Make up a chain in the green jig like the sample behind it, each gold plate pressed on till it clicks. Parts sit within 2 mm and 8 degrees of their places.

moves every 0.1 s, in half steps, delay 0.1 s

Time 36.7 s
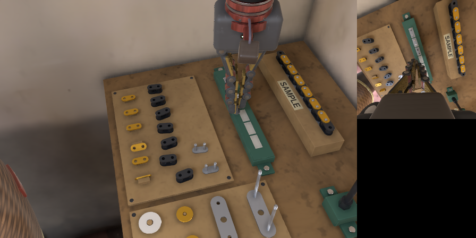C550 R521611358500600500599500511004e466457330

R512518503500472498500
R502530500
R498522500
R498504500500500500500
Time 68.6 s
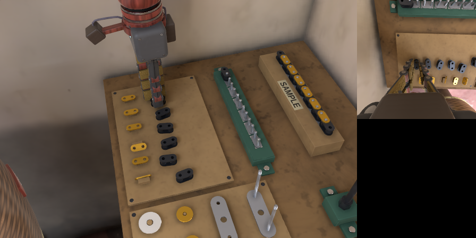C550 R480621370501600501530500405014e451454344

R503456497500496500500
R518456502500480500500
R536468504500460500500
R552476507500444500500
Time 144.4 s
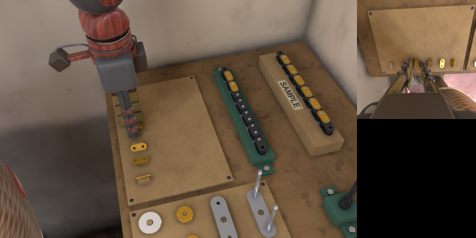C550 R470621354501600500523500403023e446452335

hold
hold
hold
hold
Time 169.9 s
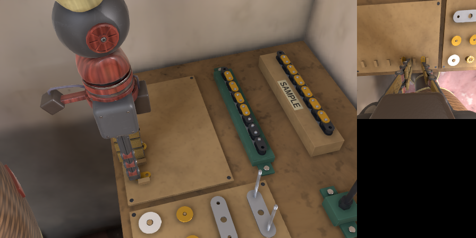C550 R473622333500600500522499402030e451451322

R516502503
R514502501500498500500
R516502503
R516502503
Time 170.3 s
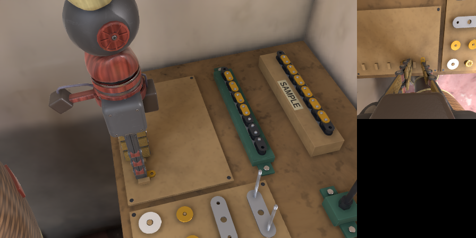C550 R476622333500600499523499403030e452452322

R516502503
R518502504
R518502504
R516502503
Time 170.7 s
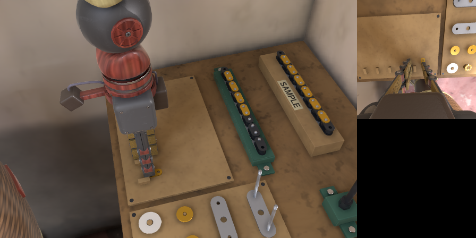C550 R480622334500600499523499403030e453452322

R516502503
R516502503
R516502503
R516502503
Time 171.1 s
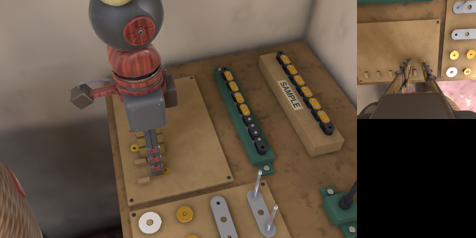C550 R483622335500600499523499403030e454453322

R516502503
R518502504
R518502504
R516502503
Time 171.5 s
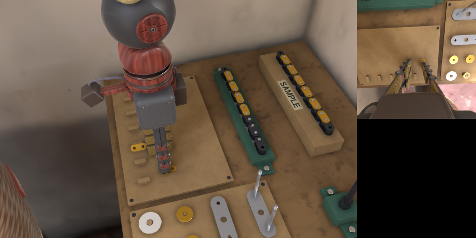C550 R486622336501600499523499403030e456454322

R514502503
R516502501
R516502501
R516502503
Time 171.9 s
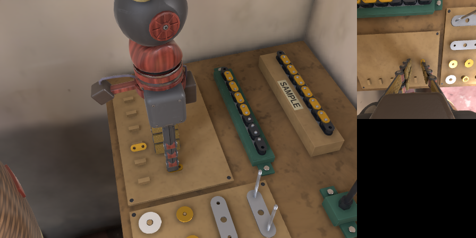C550 R489622337500600499523499403030e457454322

R516502503
R516502503
R516502503
R516502503
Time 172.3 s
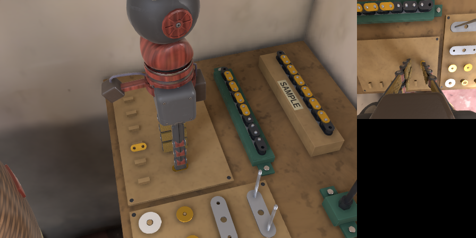C550 R493622337500600499523499403030e458455323

R516502503
R516502503
R516502503
R516502501
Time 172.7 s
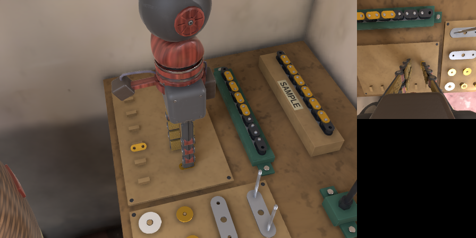C550 R496622338501600499523499403030e460456323

R514502501
R514502503
R516502503
R518502504
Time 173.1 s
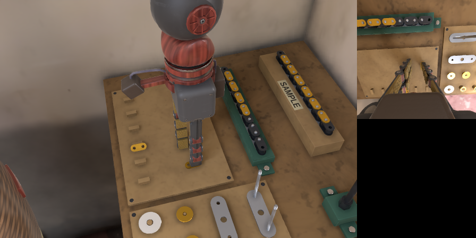C550 R500622339501600499523499403030e461457323

R518502504
R516502503
R514502503
R514500503
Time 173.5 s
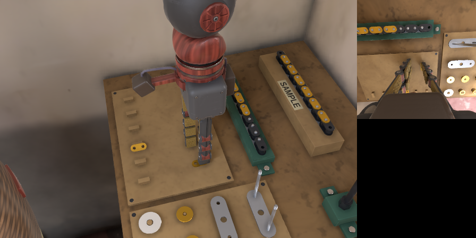C550 R503622340500600499523499403030e462458323

R510494502
R502486498502500498493
R499478484
R500476469
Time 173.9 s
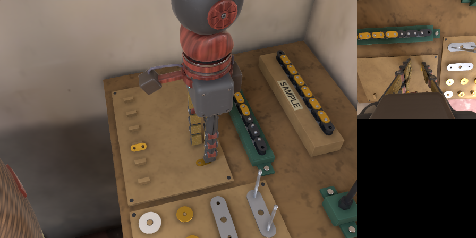C550 R504619338501600500523500403030e461456321

R501484476
hold
hold
hold
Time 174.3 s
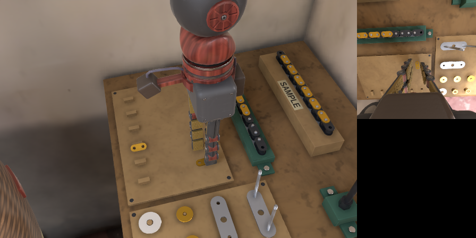C550 R505618336501600500523500403023e461455319

hold
hold
R475500503500496500500
R455504509500492500500
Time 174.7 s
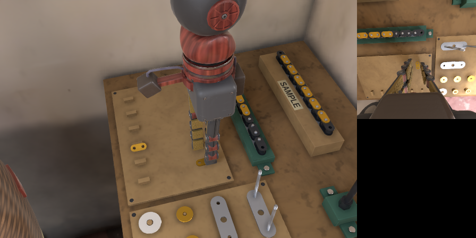C550 R503618336501600500524500403023e460454320

R463510508500494500500
R487512503
R500514500
R502512498
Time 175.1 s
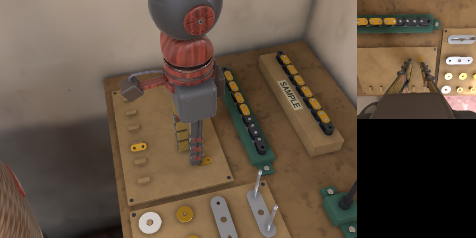C550 R499622337501600500527500404023e460456321

R504506499
R510502502
R510506502
R515502505
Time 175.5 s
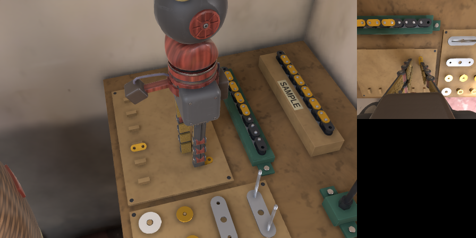C550 R500622338501600500527500404023e461457322

R515502505
R514502503
R514502503
R516502503
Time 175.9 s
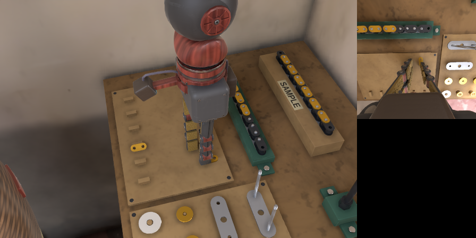C550 R503622338501600499526499404023e462458322

R516502503
R514502503
R514502503
R514502503
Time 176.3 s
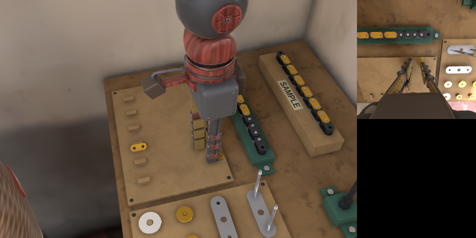C550 R506622339501600500527499404023e464458322

R514502503
R514502503
R516502503
R516502503
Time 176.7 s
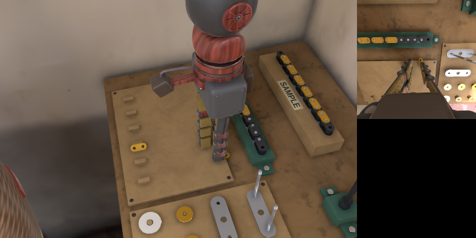C550 R509622340500600499527499404023e465459322

R510494502
R504486499
R505478487502504500500
R509476477500506500500
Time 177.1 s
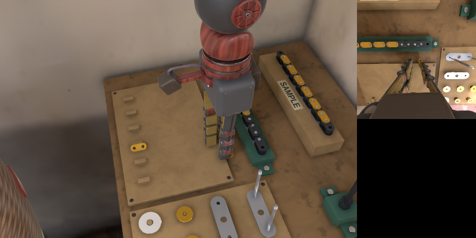C550 R511620339500600500526500403023e464458321

R508484481500504500500
hold
hold
hold
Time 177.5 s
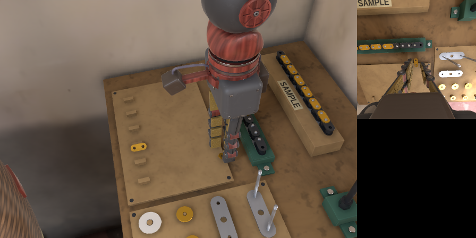C550 R512618337500600500524500403023e465457319

hold
hold
R498506500500490498500
R498516500500482498500
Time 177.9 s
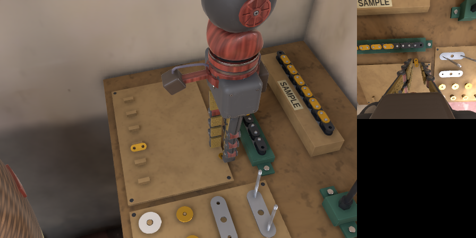C550 R512619337501600500529500404023e465458320

R496518499500486500500
R498512500
R498506500
R498500500500500500486
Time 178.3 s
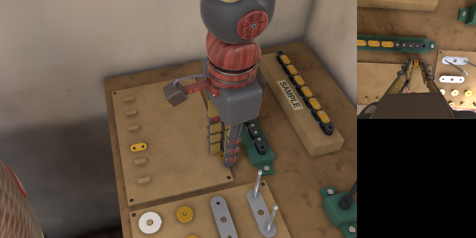C550 R512622337501600500533500405023e466460320

R498500500
hold
hold
hold
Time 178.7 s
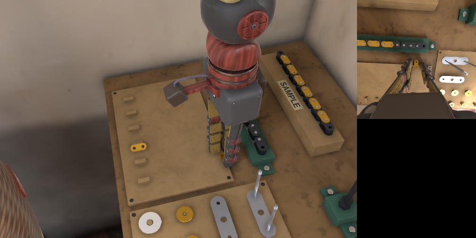C550 R512622337500600500533500405021e467460320

hold
hold
hold
R498498500500500500496
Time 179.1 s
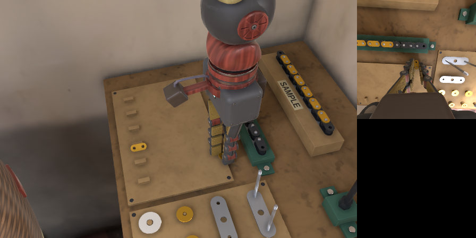C550 R512622337500600500533500405013e467460320

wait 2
R498484500
R498472500500496498500
R503466505500480498500
R508472512500460500500
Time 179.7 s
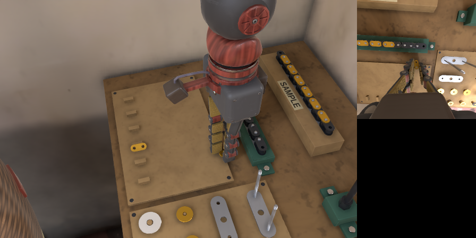C550 R512619337501600500536500407013e464457320

R517474518500446502500
R519476518500436500500
R520476521500428500500
R522478523500424500500
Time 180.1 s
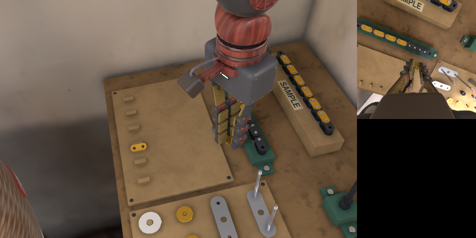C550 R517613342500600500576500435013e464456321

R523482525500420500500
R521486525500420500500
R520492523500426498500
R517498518502432500500
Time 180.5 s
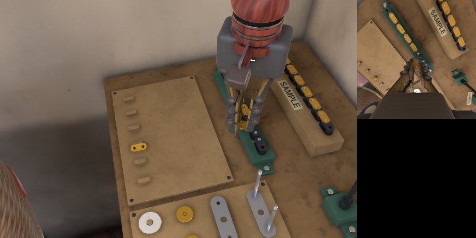C550 R521611347500600500598500481013e465457323

R517500516502440500500
R514502513500452498500
R506508510500472498500
R499510504
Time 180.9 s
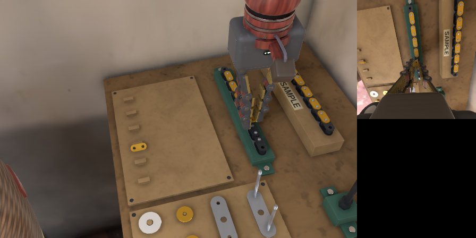C550 R525612350500600500598500522013e467459325

R498506500
hold
R498496500500500500500
hold
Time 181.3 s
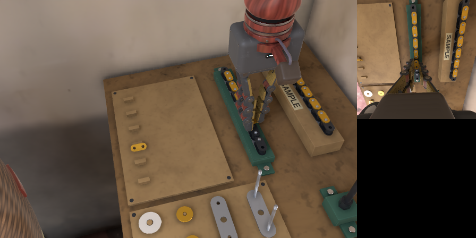C550 R525614350500600500597500523013e467460325

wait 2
R498500500
R498504500
R498506500
R498506498
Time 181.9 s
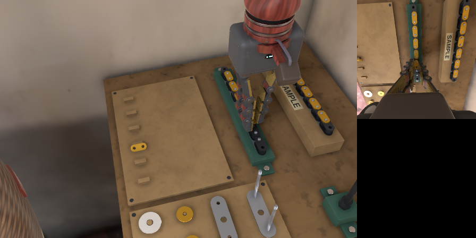C550 R525614350500600500597500523013e468461325

R497506497
R497506497
R497508497
R497508497
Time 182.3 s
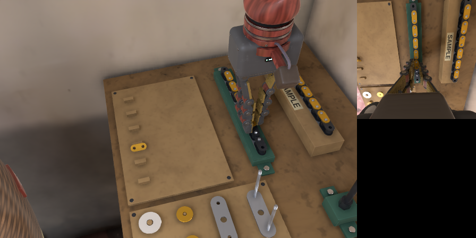C550 R525615350500600501597499523013e468461325

hold
hold
R496506499500500500510
R496506499500500500506
hold
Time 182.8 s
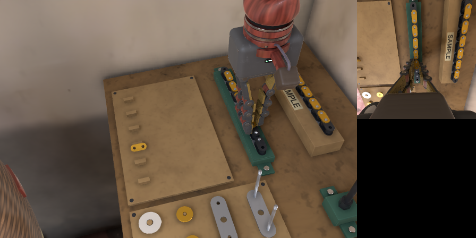C550 R525616350501600501597499523013e468461325

hold
hold
hold
R498488498
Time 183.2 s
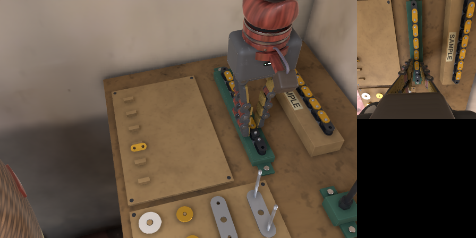C550 R525617350500600500597500523019e469462326

R498480498
R500478500
hold
R498496500
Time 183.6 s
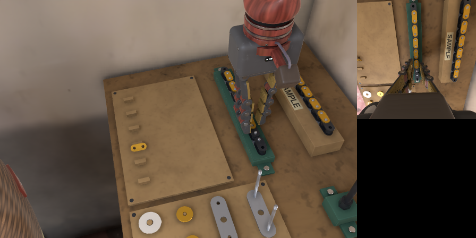C550 R525614350500600501597499523019e467460325

R498498500500500500490
hold
hold
hold
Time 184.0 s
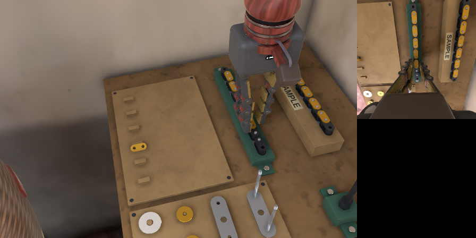C550 R525614350500600501597500523013e467460325

hold
hold
hold
R498500500
R498504498
